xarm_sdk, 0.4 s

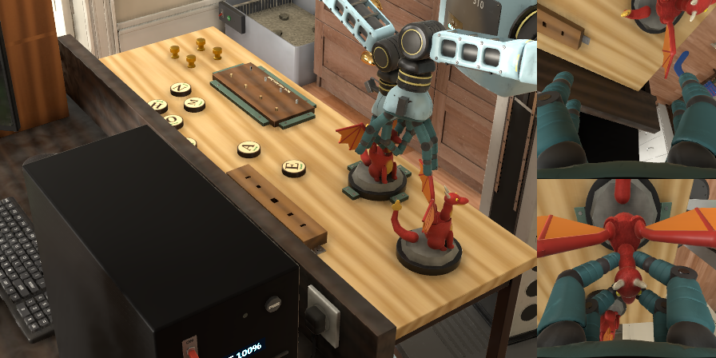R 286 26 886, -5 4 -100, -98 -19 4, 8, tips 18 -12 129, 19 13 130, -19 4 130, -19 -4 130. L 395 236 1017, 21 12 -97, -66 75 -5, 112, tips 18 66 131, 19 -66 131, -19 -66 131, -19 66 131. Base. Camera 1100 1446 1931, -29 -77 -57, -94 35 -1
right.set_servo_cartesian([286.3, 25.9, 886.4, 177.6, 2.9, -79.0])
right.set_gripper_position(64)
right.move_thumb(18.1, -11.9, 128.8)
right.move_index(18.6, 12.7, 130.1)
right.move_middle(-18.6, 4.4, 130.3)
right.move_ring(-18.6, -4.3, 130.1)
left.set_servo_cartesian([395.2, 236.0, 1016.9, -177.3, 13.5, -138.2])
left.set_gripper_position(850)
left.move_thumb(18.3, 66.0, 131.2)
left.move_index(18.6, -66.4, 130.8)
left.move_middle(-18.6, -66.4, 131.1)
left.move_ring(-18.6, 66.1, 130.8)
base.move(0.0, 0.0, 0.0)

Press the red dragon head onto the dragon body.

right.set_servo_cartesian([285.8, 25.2, 868.7, 177.6, 3.1, -79.1])
right.set_gripper_position(0)
right.move_thumb(19.1, 20.0, 107.6)
right.move_index(18.6, -33.5, 87.9)
right.move_middle(-18.6, -40.6, 82.6)
right.move_ring(-18.6, 39.5, 83.5)
left.set_servo_cartesian([395.3, 236.1, 1017.0, -177.3, 13.5, -138.2])
left.move_thumb(18.4, 65.9, 131.2)
left.move_index(18.6, -66.3, 130.8)
left.move_middle(-18.6, -66.3, 131.1)
left.move_ring(-18.6, 66.0, 130.9)
